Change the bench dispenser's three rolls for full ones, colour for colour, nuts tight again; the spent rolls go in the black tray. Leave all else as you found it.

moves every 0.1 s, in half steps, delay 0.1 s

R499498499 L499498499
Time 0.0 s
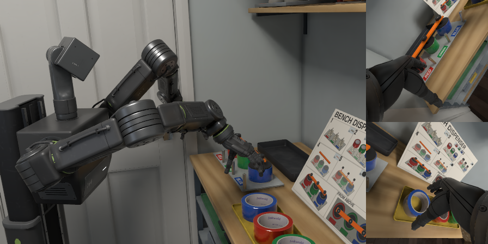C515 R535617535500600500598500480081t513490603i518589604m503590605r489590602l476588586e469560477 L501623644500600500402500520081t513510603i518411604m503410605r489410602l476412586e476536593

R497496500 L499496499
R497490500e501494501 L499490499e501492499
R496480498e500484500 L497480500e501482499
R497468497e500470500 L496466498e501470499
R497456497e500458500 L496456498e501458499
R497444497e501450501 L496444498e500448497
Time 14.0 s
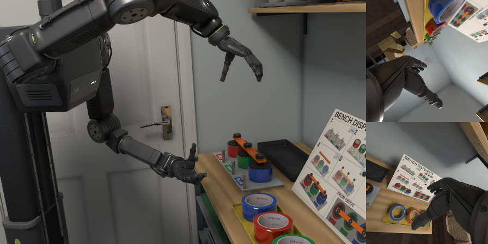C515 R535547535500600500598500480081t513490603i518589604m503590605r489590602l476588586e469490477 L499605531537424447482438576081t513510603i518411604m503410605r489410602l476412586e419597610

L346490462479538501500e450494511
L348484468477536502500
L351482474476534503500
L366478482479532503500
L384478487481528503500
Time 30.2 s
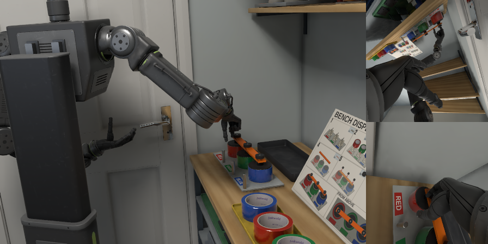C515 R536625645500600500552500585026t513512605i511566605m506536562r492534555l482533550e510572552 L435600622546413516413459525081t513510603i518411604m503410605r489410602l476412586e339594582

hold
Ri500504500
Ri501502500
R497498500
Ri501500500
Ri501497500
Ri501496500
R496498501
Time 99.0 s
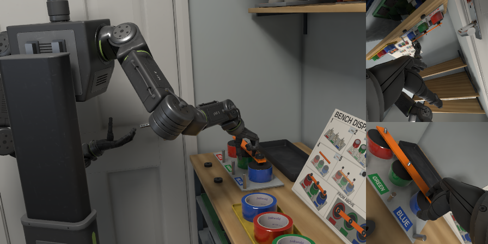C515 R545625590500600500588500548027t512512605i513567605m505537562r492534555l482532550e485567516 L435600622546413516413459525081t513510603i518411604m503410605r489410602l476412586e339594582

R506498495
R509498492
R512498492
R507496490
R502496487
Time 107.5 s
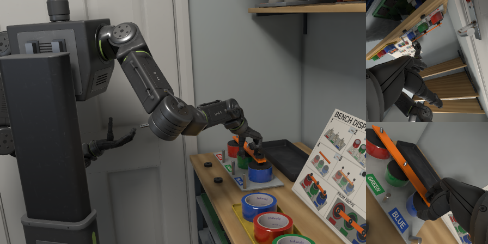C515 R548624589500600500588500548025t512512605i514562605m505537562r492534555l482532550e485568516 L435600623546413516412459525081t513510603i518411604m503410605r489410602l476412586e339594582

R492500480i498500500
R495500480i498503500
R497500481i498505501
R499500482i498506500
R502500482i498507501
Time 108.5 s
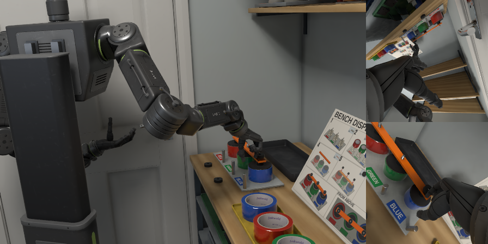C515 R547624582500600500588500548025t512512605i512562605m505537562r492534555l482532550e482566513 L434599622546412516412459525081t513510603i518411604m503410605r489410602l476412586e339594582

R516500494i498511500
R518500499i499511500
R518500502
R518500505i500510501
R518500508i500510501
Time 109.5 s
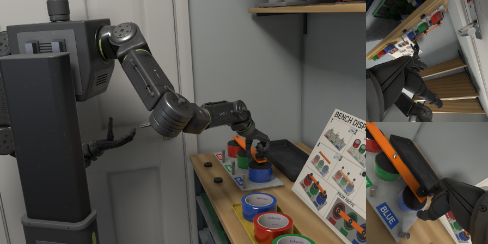C515 R553624582500600500588500547031t512512605i511573606m505537562r492534555l482532550e486565514 L435599622546413516413459525081t513510603i518411604m503410605r489410602l476412586e339594582

R503498519i502497500
R501498518i502497500
R501498518i502496500
R498498518i502495500
R494498520i502494500
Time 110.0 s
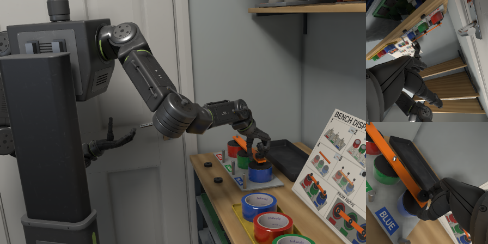C515 R554624585500600500588500547030t512512605i512571605m505537562r492534555l482532550e487566516 L435600622546413516413459525081t513510603i518411604m503410605r489410602l476412586e339594582

R489498518
R489498518i501494500
R487498515i501493500
R485498511i501492499
R481498506e497500497
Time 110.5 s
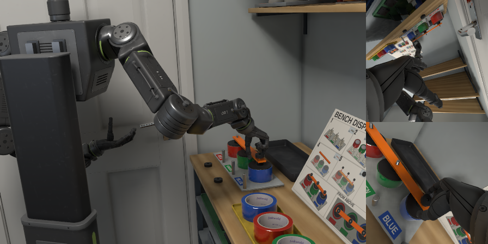C515 R553624589501600500588500547029t512512605i513569605m505537562r492534555l482532550e488567518 L435600622546413516413459525081t513510603i518411604m503410605r489410602l476412586e339594582

R480498505i500492499
R479498503
R480498499i500492500
R480498494i500492500
R481498491i500492500
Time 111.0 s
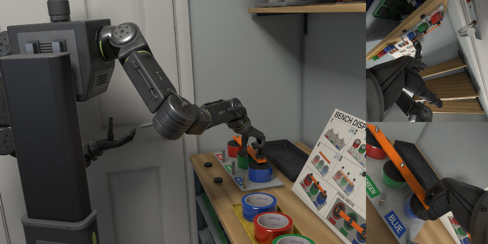C515 R550624590500600500588500548028t512512605i514568605m505537562r492534555l482532550e487568517 L435600622546413516413459525081t513510603i518411604m503410605r489410602l476412586e339594582

R482498489i499492499
R482498487i499492499
R487500482
R488500481i498495499
R492500480i498498500
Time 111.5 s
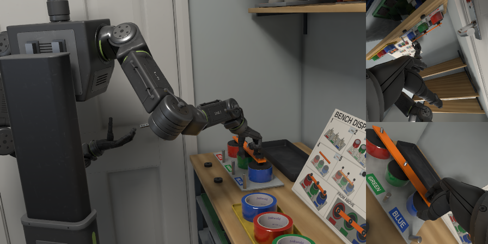C515 R547624588500600500588500548025t512512605i514562605m505537562r492534555l482532550e485568516 L435600623546413516412459525081t513510603i518411604m503410605r489410602l476412586e339594582

R492498480i497501500
R497500481i498503501
R499500482i498505500
R502500482i498506500
R504500483i498507500
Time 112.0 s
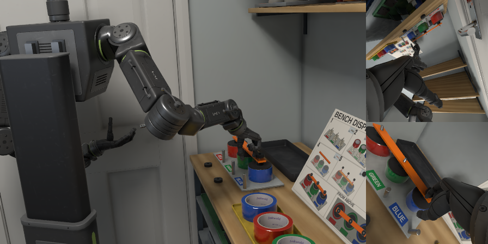C515 R547624585500600500588500548024t512512605i512560605m505537562r492534555l482532550e483566514 L435599622546412516412459525081t513510603i518411604m503410605r489410602l476412586e339594582

R505500485i499508501
R506500486i499509501
R509500489
R513500493i500509500
R516500496
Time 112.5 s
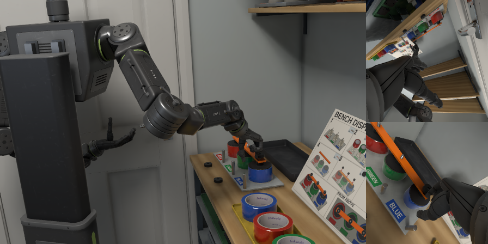C515 R547624582500600500588500548026t512512605i512564606m505537562r492534555l482532550e482565512 L434599622546412516412459525081t513510603i518411604m503410605r489410602l476412586e339594582

R517500498i500509500
R517500498i500509500
R517500504i501510500
R515500508
R514498512
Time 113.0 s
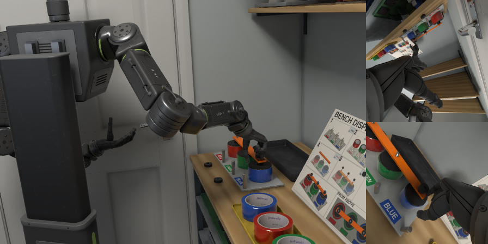C515 R551624581500600500588500547029t512512605i511570605m505537562r492534555l482532550e484564512 L435599622546412516413459525081t513510603i518411604m503410605r489410602l476412586e339594582

R512498513i502501500
R509498513i502498500
R508498514i502495500
R505498514i502494500
R504498516i501494500
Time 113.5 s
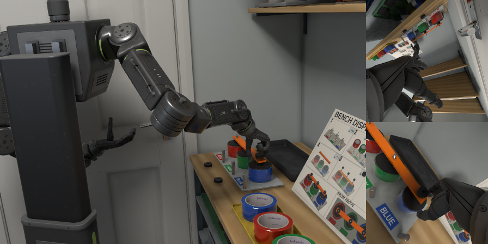C515 R553624583500600500588500547031t512512605i513573605m505537562r492534555l482532550e486565514 L435600622546413516413459525081t513510603i518411604m503410605r489410602l476412586e339594582

R504498516i501493500
R499498517i501493500
R496498517i501492500
R494498517
R494498517i501492500
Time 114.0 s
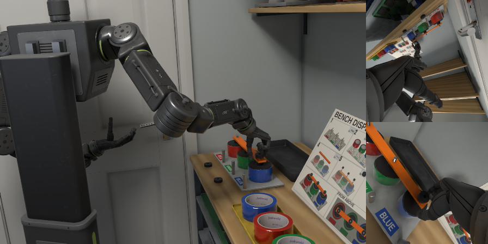C515 R554624586500600500588500547029t512512605i513570605m505537562r492534555l482532550e488566516 L435600622546413516413459525081t513510603i518411604m503410605r489410602l476412586e339594582

R491498514i500492500
R487500512i500492500
R484500509i500492500
R483500508
R484498506i500491499
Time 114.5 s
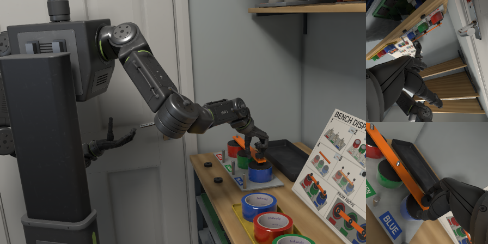C515 R553624589501600500588500548028t512512605i513568606m505537562r492534555l482532550e488567517 L435600622546413516413459525081t513510603i518411604m503410605r489410602l476412586e339594582

R487498504
hold
hold
hold
hold
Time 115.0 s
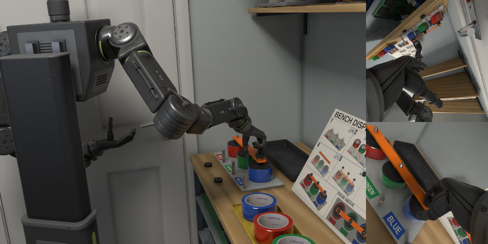C515 R551624590500600500588500548026t512512605i514565605m505537562r492534555l482532550e488568518 L435600622546413516413459525081t513510603i518411604m503410605r489410602l476412586e339594582

Ri499495499
hold
R500500497t500503500i499496500
R507500499t501508499i500492499m500500499r500500499l501501499
R516502499t501513498i500487498m500500497r500500497l501500498
R520502495t500499500i499500500m500500501r500499500l500500501
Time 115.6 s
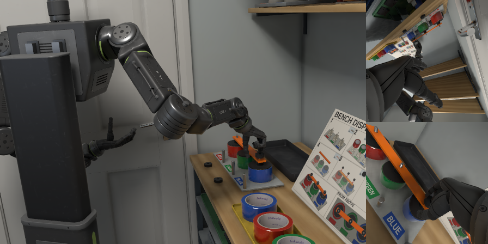C515 R552624590500600500588500548024t512515604i513564605m505537562r492534555l482532550e488568518 L435600622546413516413459525081t513510603i518411604m503410605r489410602l476412586e339594582

R522502491m500500501r500500501l500500501
R522500488i499505500m500500502e516488499
R516498491
Rt500499500i500501500
hold
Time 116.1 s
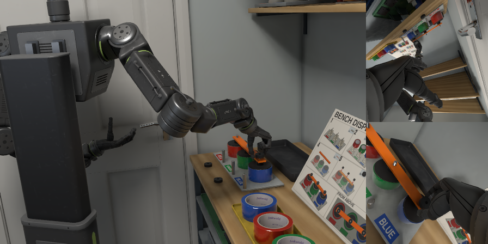C515 R556624589500600500588500548024t512514604i513565605m505537562r492534555l482533550e491566519 L435599622546412516413459525081t513510603i518411604m503410605r489410602l476412586e339594582

Rt500501500
Rt500507500i500494500
Rt500511500i500489500
Rt500503500i500497500
Rt501507499i501493499m500500498r500500498l500500499
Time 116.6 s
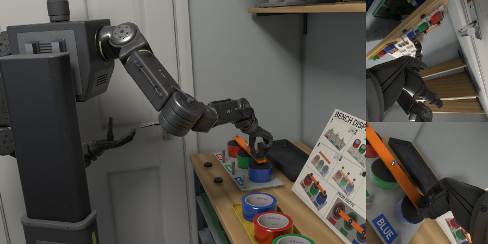C515 R557624589500600500588500547018t512519605i513561605m505537562r492534555l482533550e491566519 L435600622546413516413459525081t513510603i518411604m503410605r489410602l476412586e339594582

Rt501512497i501490497m500500497l501500498
Ri501490497r500500497
R499498501500496500500t501514497i501488497m500500497l501500498
R499496501500488500500m500500497r500500498l501500498
R499492501500478500500t502514496r500500498l500500498
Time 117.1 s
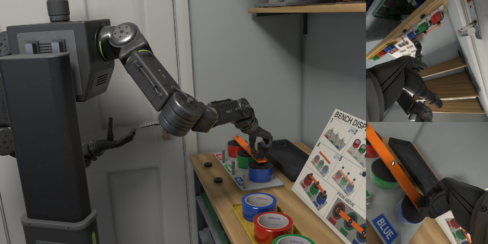C515 R557624589500600500588500548015t512520604i513558605m505537559r492534553l483533548e491566519 L435600622546413516413459525081t513510603i518411604m503410605r489410602l476412586e339594582

R499490501500470500500t502515496i502488497m500500497r500500498l500500498
R500490500500468500500r500500498l500500498
R500490500500470500500i502487497m500500498r500500498e520466490
R499492501500476500500m500500498r500500498l500501498e510480493
R499492501500482500500r500501498e503492497
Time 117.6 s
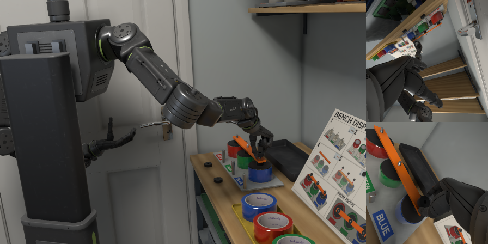C515 R557623589500600500578500562014t512521604i513558605m505537555r492534550l482533545e495560516 L435600622546412516413459525081t513510603i518411604m503410605r489410602l476412586e339594582

R499494501500488500500e499500499
Rm500501499l500501499
hold
Rm500501499r500501499
hold
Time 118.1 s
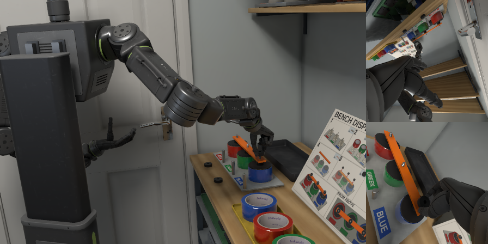C515 R557622589500600500573500568015t512521604i513558605m505538553r492535548l482534543e495559516 L435600622546412516412459525081t513510603i518411604m503410605r489410602l476412586e339594582

hold
R485482498500502500500e482508492
R468470492500504500500e460518486
R430474480500508500500e425528471
R394492470500514500500
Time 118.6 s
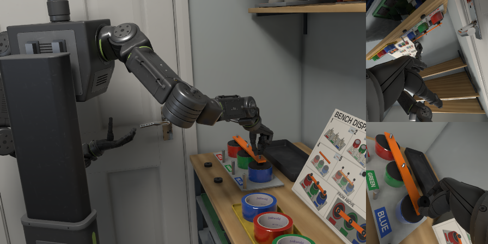C515 R555621588500600500573500568015t512521604i513558605m505538553r492535547l482535543e493560515 L435600622546413516413459525081t513510603i518411604m503410605r489410602l476412586e339594582

R367512462500518500500
R357528457500520500500
R363550460500518500500
R378574465500516500500e370524492
R413596477
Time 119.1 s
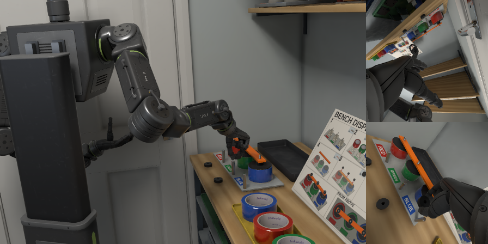C515 R533623581501600500580499560015t512521604i513558605m505538553r492535547l482535543e470567509 L434599622546412516412459525081t513510603i518411604m503410605r489410602l476412586e339594582

R448606488
R475600496
R489586500
R494564500
R496546501
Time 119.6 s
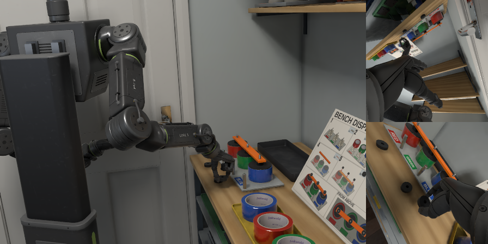C515 R523641578501600500583499556015t512521604i513558605m505538553r492535547l482535543e457572512 L435599622546412516413459525081t513510603i518411604m503410605r489410602l476412586e339594582

R497526500
hold
hold
hold
hold
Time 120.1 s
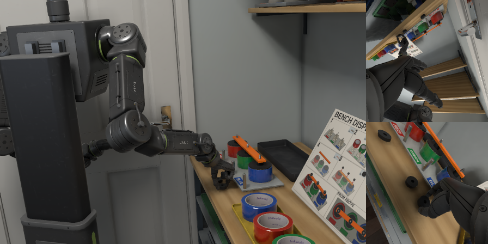C515 R522647578501600500583500556015t512521604i513558605m505538553r492535547l482535543e457574514 L435600622546412516413459525081t513510603i518411604m503410605r489410602l476412586e339594582

Rt501511497i501489497
R499496501t500504499i500496499
Rt500499500i500501500
R500496500t500499500i500501500
R500496500t500498500i500502500
R500492500t500498500i500502500
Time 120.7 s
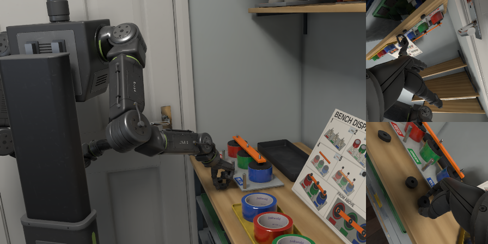C515 R522646578501600500583500556017t512519604i512560605m505538553r492535547l482535543e457574514 L435599622546412516412459525081t513510603i518411604m503410605r489410602l476412586e339594582

R499480501t500497500i500503500
R499468501i500502500m500499502r500500501l500500501
R499466501m500500505r500498503l501498502
R499468501m500500505r500499505l500499504
Rm500500505r500499503l500499503
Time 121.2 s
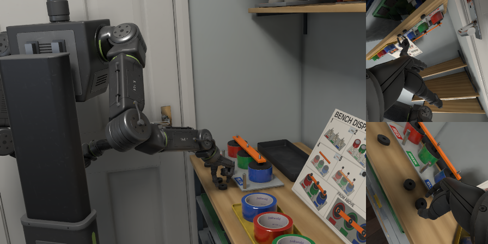C515 R522643578501600500583500556021t512516604i512563605m505537555r492535548l482534544e457573512 L435600622546412516412459525081t513510603i518411604m503410605r489410602l476412586e339594582

Rm500500504r500500502
Rm500499504r500500502l500500503
hold
hold
Rt500499500i500501500m500500501
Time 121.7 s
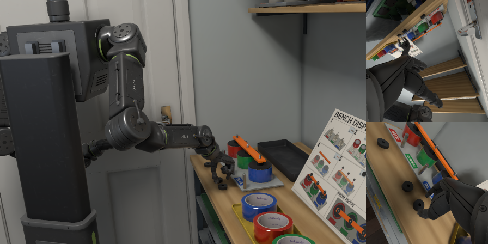C515 R522640578501600500583500556021t512516604i512563605m505537561r492534553l482533549e457572512 L435599622546412516412459525081t513510603i518411604m503410605r489410602l476412586e339594582

Rt500493501i501508501m499501510r500500501
Rt500484501i502516501m499509527
Rt501478500i505519500m499532540r500500501
Rt501480498i504517498m500550533r500500501
Ri502511498m501541517r500500501l501500501
Ri503506499m501527503
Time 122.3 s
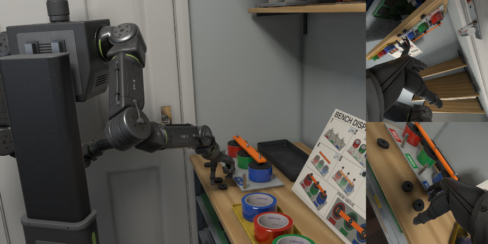C515 R522640578501600500583500556066t513495605i516583606m504563602r492534554l482533549e457572512 L435599622546412516412459525081t513510603i518411604m503410605r489410602l476412586e339594582

hold
hold
Ri501501500
R498486507t500509501i501495501m500494500
R501464518t500515501i501489501m500489500
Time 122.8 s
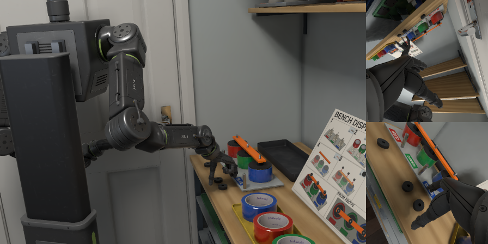C515 R522640578501600500583500556081t513490603i519588605m505589605r492534555l483533550e457572512 L435599622546412516412459525081t513510603i518411604m503410605r489410602l476412586e339594582

R501448540500508500500t500515501i500487501m500489500
R503440565500522500500t500512500i500490500m500489500e513534534
R506442592500536500500t500511500i500491500m500488500e527554559
R512444614500544500500t500507500i500491500m500488500e537574591
R525446624500548500500i500502500m500499500e545586619
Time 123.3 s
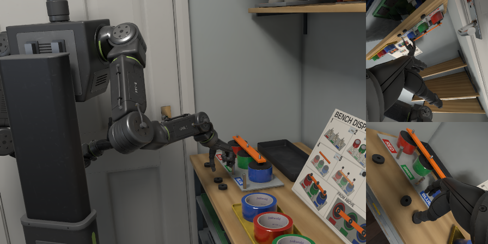C515 R523631588500600500588500547049t513510605i520571606m505572606r492534555l483533550e458576515 L435599622546412516412459525081t513510603i518411604m503410605r489410602l476412586e339594582

R542446625500546500500t500508499i500500499m500499499l500500499
R563448616500538500500t500501500i500498500m500497500l500499500
R588446604500528497500t500501500i500497500e543568670
R604448586500518497500i500495500e498566719
R609452574500512500500t500503500i500499500m500499500e479550740
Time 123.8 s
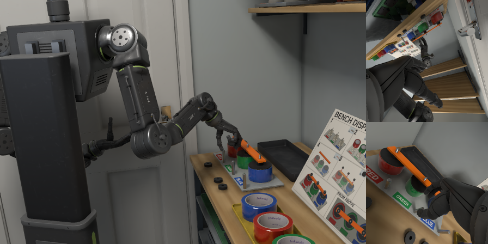C515 R534622610500600500597500523040t513515604i520568606m505566605r492534555l482532550e468591540 L435600622546413516413459525081t513510603i518411604m503410605r489410602l476412586e339594582

R594468558t500509499i500496499m500497499r500500499l500501499e489526706
R573492544499504501500t500499500i500498500m500499500r499500500l500501500e508504639
R551512526
R531522513r500500501
R515522502
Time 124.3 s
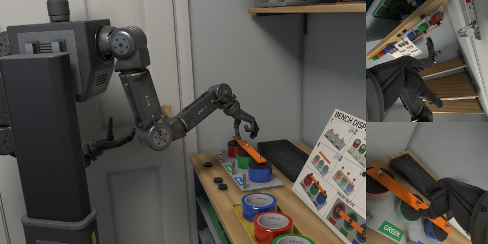C515 R550618620499600500598501518036t513516604i520565606m505564605r491534555l482533550e468596574 L435600623546413516413459525081t513510603i518411604m503410605r489410602l476412586e339594582

R504514499
hold
hold
hold
hold
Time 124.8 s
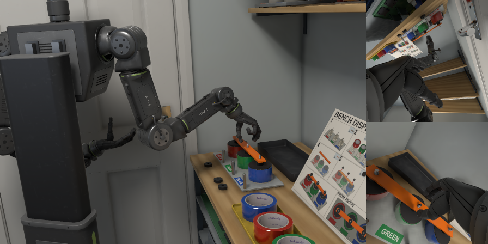C515 R551621620500600500598500518038t513514605i520564606m505564605r492534556l482533550e468596575 L435600622546413516413459525081t513510603i518411604m503410605r489410602l476412586e339594582

hold
hold
hold
R497498497
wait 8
R499510499t500501500i500499500m500499500
R497524497
R497534497
R497538497t500501500
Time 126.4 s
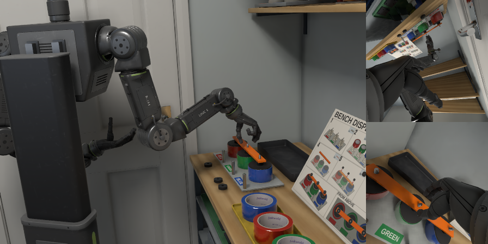C515 R551622620500600500598500518037t513515605i520564606m505564605r492534556l482533550e468596574 L435600622546413516413459525081t513510603i518411604m503410605r489410602l476412586e339594582

R499532499
R499526499
hold
hold
hold
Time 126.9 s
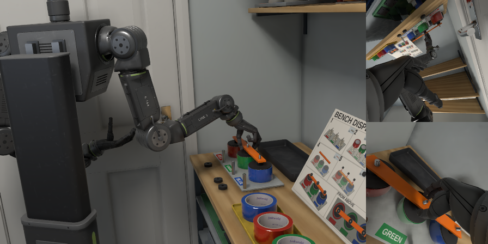C515 R551628620500600500598500518036t513515605i520564606m505563605r492534556l482533550e467597574 L435600622546413516413459525081t513510603i518411604m503410605r489410602l476412586e339594582

Rt500503500i500496500m500497500
Rt500508500i500491500m500491500
Rt500512500i500488500m500488500
Rt500504499i500497499m500498499
Rt501513496i499495498m500496497r500500498l500500499
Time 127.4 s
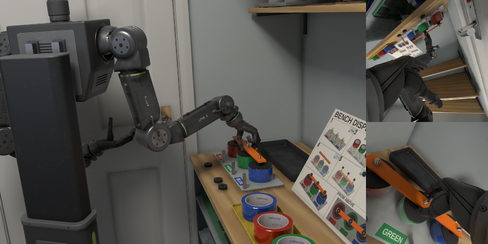C515 R551628620500600500598500518025t513520605i520557606m505557606r492534556l482533550e467597574 L435600622546413516413459525081t513510603i518411604m503410605r489410602l476412586e339594582

Rt502525491i498490496m500491495l500500498
Rt503530488i498486495m500487494r500500497
Rt503528489i498485495l501500498
Rt503529489i498484495m499485495r500500498l501500498
Rr500500498
Rt503529488r500500498l500500498
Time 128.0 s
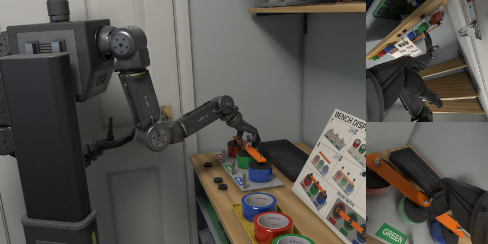C515 R551628620500600500598500518022t513522604i519557605m505557605r492534552l483533547e467597574 L435600622546413516413459525081t513510603i518411604m503410605r489410602l476412586e339594582

Rm500486494r500500498l500500498
hold
Rr500500498l500500498
R499496499
R499492499
R499488499r499501499l500501499
R499484499
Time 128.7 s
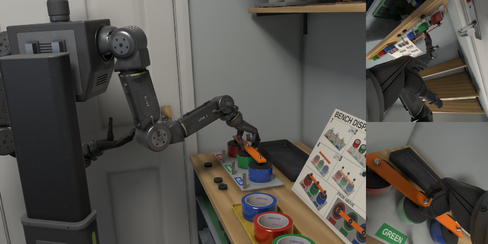C515 R551628620500600500598500518022t513522604i519557605m506557605r492534549l482533544e467597574 L435600622546413516413459525081t513510603i518411604m503410605r489410602l476412586e339594582

R499482499
R497482500
R497482500r500501499l500501499
R497482500
R499482499
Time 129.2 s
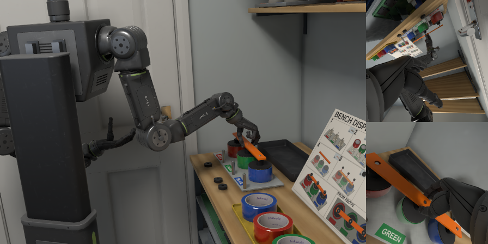C515 R551625620500600500598500518022t513522604i519557605m506557605r491535548l482535543e467597574 L435600622546413516413459525081t513510603i518411604m503410605r489410602l476412586e339594582

R499482499
R499482499
R497484497
hold
hold
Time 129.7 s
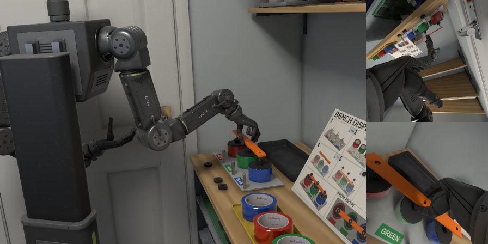C515 R551622620500600500598500518022t513522604i519557605m506557605r491535547l482535543e468597574 L435600622546413516413459525081t513510603i518411604m503410605r489410602l476412586e339594582

hold
hold
R490476495
R476460492
R441470478500502500500
R407496461497502500500e427508445
